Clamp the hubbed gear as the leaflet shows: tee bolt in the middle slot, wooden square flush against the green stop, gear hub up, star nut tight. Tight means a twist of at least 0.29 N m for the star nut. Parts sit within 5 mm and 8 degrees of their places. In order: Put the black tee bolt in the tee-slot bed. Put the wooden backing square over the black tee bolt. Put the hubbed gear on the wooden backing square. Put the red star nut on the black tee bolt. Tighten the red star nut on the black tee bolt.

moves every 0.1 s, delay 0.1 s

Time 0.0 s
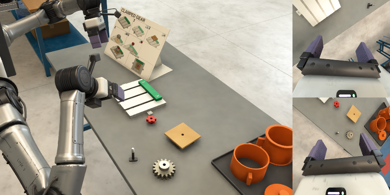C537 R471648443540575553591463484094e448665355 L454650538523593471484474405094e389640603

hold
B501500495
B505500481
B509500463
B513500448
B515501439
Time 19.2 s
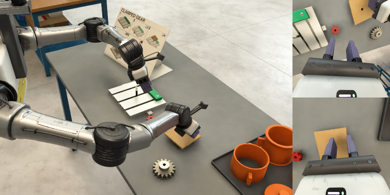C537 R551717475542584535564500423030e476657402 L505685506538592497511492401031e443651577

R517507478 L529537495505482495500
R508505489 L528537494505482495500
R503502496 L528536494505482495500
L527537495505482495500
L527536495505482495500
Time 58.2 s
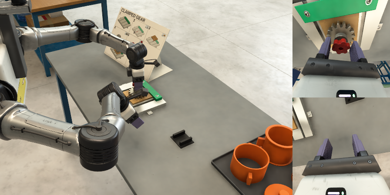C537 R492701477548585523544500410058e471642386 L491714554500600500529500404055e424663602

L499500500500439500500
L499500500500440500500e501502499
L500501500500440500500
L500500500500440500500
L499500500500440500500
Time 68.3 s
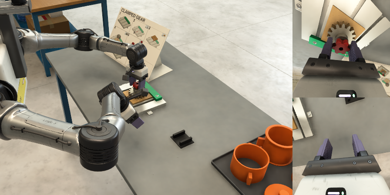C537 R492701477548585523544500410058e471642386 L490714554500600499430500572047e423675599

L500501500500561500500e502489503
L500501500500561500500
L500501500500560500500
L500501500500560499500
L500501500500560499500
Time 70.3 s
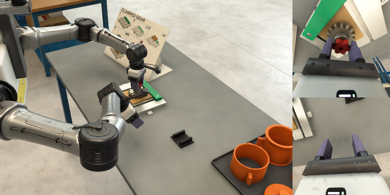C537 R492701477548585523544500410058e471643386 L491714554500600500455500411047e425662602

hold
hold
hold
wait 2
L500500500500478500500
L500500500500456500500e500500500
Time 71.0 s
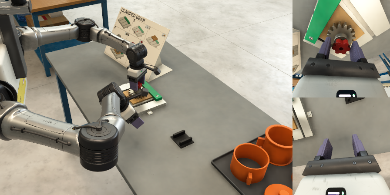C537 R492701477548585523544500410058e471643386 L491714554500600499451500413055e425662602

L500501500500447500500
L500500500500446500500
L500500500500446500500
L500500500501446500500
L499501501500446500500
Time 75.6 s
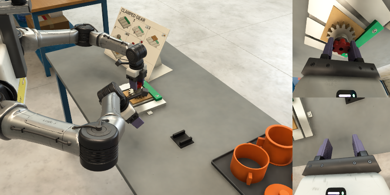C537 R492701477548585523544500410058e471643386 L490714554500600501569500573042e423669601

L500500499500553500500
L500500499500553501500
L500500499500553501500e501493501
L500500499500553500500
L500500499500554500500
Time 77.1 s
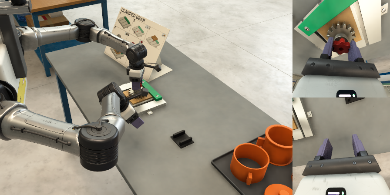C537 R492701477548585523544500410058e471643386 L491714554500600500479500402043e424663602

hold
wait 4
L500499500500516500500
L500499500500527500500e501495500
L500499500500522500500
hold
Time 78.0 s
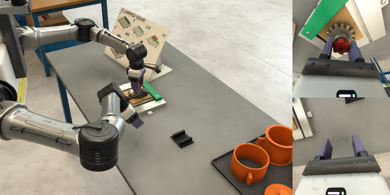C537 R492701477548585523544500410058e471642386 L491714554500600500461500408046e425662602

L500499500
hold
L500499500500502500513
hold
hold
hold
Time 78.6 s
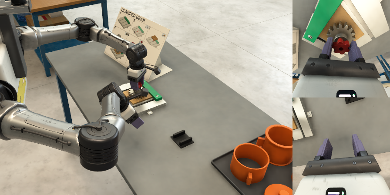C537 R492701477548585523544500410058e471642386 L491714554500600500454500411050e425661602

L500500500
L500496500
L500490500500500500505
L499480502500500498500
L496473504500500496507
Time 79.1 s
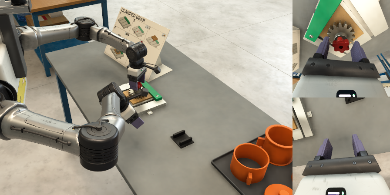C537 R492701477548585523544500410058e471642386 L491712554500600500453500412063e425660602

L491468509501500491500
L487467514502500486506
L483466518502500483500
L482466519502500481504
L482467519502500481500
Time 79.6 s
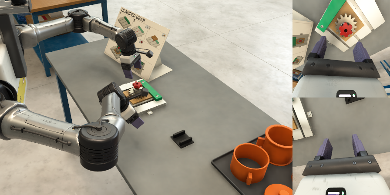C537 R492701477548585524544500410058e471642386 L486695559520598502454511412076e415654612

L484469517502500483500
L488476513502500487500
L492485509501500491500
L496493504
hold
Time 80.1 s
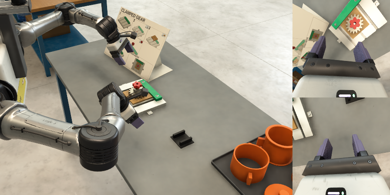C537 R492701477547585524544500410058e471642386 L478681567546588505460526412080e399650622

hold
hold
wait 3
L500501500
hold
hold
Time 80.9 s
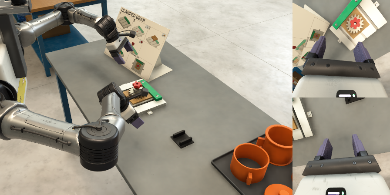C537 R492701477548585523544500410058e471642386 L478681567547588505460527412080e399649622

hold
hold
hold
hold
hold
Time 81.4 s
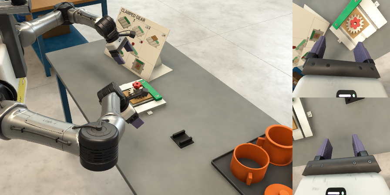C537 R492701477548585523544500410058e471642386 L478681567547588505460526412080e399650622

hold
hold
hold
hold
hold
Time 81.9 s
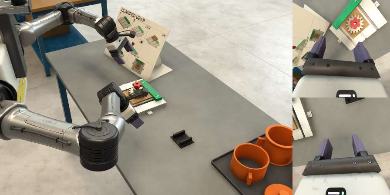C537 R492701477548585523544500410058e471642386 L478681567547588505460526412080e399650622

done
